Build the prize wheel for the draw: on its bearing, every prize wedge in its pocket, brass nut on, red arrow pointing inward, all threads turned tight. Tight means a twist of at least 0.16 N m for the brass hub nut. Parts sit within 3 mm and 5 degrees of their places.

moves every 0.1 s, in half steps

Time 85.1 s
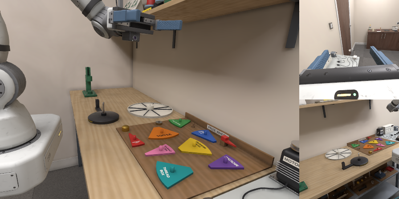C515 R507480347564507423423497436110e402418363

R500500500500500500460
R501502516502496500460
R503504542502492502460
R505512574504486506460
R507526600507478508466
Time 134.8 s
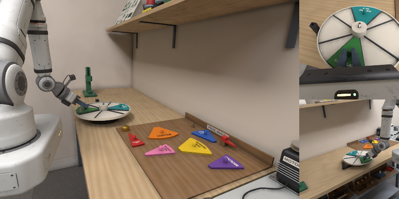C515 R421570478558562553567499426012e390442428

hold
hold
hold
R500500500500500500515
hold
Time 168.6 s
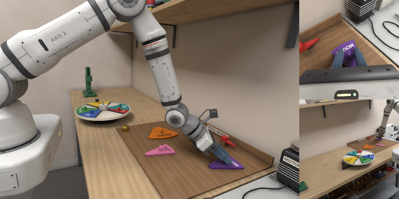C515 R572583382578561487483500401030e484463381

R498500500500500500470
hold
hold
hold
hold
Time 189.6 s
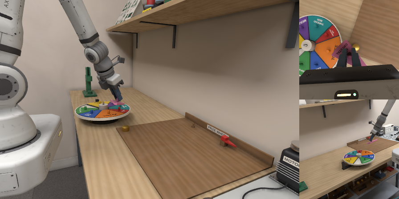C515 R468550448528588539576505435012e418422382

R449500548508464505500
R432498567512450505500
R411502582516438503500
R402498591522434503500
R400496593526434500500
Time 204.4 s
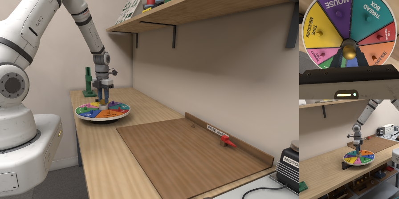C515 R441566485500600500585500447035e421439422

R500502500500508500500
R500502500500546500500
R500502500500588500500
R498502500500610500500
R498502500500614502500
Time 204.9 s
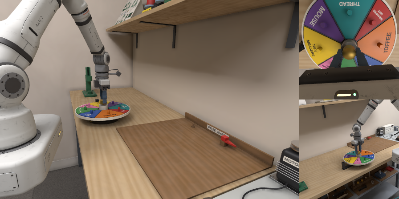C515 R441566485500600500538500407035e421439423

R498502502502614502500
R498502502502616502500
R498502502502616502500
R498502504502616502500
R498500504502616502500
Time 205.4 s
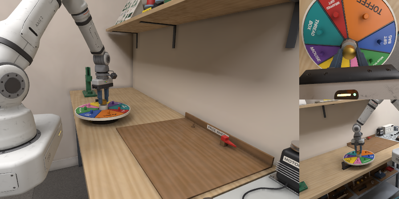C515 R441566484500600499439499421035e421439423

R498500504502614500500
R498500504502614500500
R498500506504616500500
R500500506504616500500
R500500506504616500500
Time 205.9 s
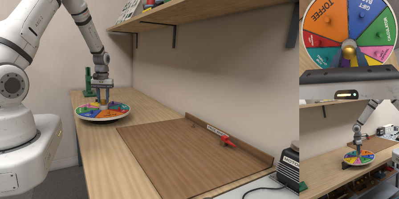C515 R441566484500600499401500512035e421439423

R500500506502616500500
R502500506502614500500
R502500506502614500500
R502500506504616500500
R502500506504616500500
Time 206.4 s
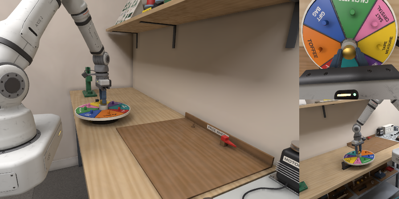C515 R441566484500600499461501592035e421440423

R502500504504616500500
R504500504504616500500
R504500504504614500500
R504500502504614500500
R504500502504616500500
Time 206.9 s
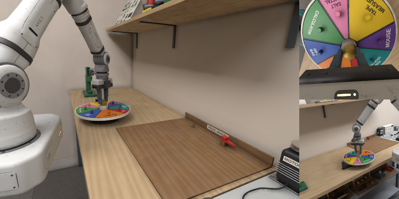C515 R441566485500600499559501581035e421440423

R504500502504616500500
R504500502502616500500
R502500500502616500500
R502500500502608498500
R502500500502568500500
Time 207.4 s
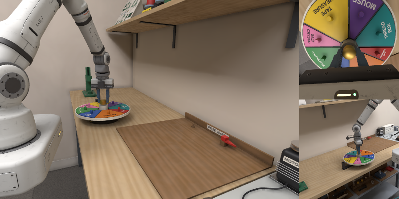C515 R441566485499600500600501494035e421440423

R500500500500526500500
hold
hold
R500500500500500498510
hold
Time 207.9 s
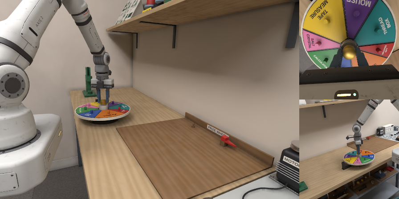C515 R441566485500600500599500489039e421440423

hold
hold
R500500500500492500500
R500500500500456500500
R500500500500416500500
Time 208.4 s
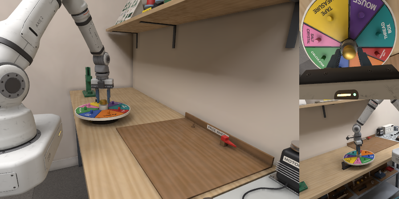C515 R441566485500600500599500511045e421440423

R500498500500396500500
R500498500500394498500
R500500500500394498500
R500500500498392498500
R500500500498392500500
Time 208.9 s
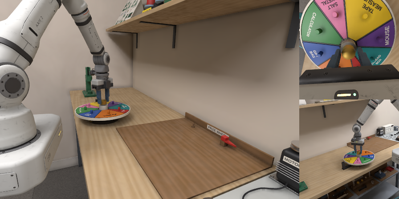C515 R441566485500600500547500589045e421440423

R500500500500394500500
R500500498500394500500
R500500498500392498500
R500500500500392498500
R500498500500394498500
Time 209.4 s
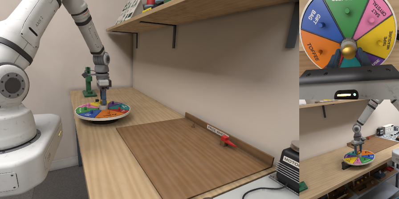C515 R441566485500600500453500588045e421439423

R500498500498394498500
R500500500498392498500
R500500500498392500500
R500500500500392500500
R500500500500394500500
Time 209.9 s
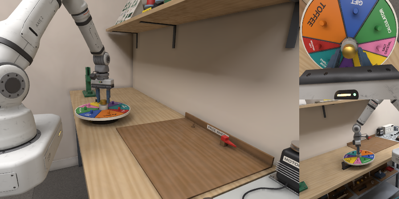C515 R441566485500600500400500509045e421440423

R500500500500394498500
R500500500500392498500
R500500500500392498500
R500498500500394498500
R500498500498394498500
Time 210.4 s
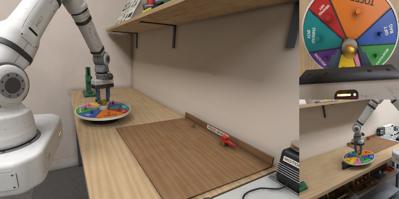C515 R441566485500600500436501423045e421439423

R500500500498392500500
R500500500500400500500
R500500500500436500500
hold
R500500500500496500500
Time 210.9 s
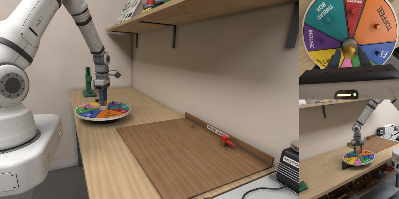C515 R441566485500600500489500401045e421440423

R500500500500500500460
R500500500500500500460
R500500500500500500460
R500500500500500500460
hold
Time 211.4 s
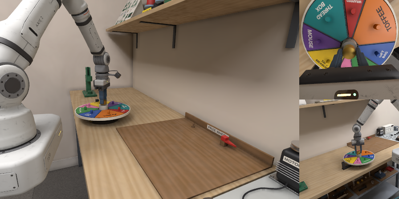C515 R441566485500600499489499401035e421440423

hold
R500498502502508500500
R500498502502544500500
R500498502502584500500
R500498502502604500500
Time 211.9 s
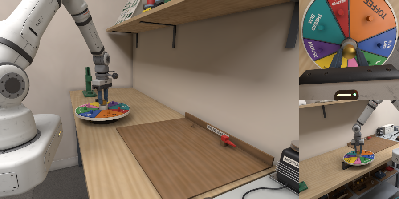C515 R441566485500600500451500413035e421440423

R500498502502608500500
R500498502502606500500
R500498502502606500500
R500498502502608500500
R500498502502608500500
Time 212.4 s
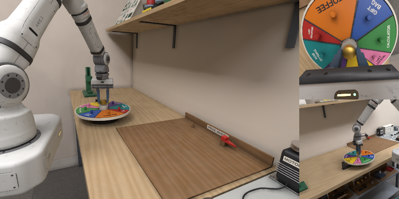C515 R441566485500600499400500492035e421440423

R500498502502608500500
R500498502502608500500
R500498502502606500500
R500498502502606500500
R500498502504608500500
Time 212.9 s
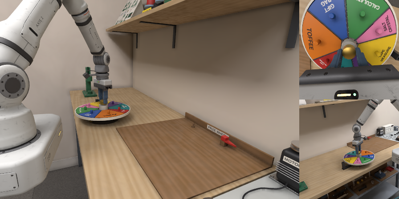C515 R441566485500600499438501578035e421440423

R500498502504608500500
R500498502502608500500
R500498502502608502500
R500498502504606502500
R500498504504606500500
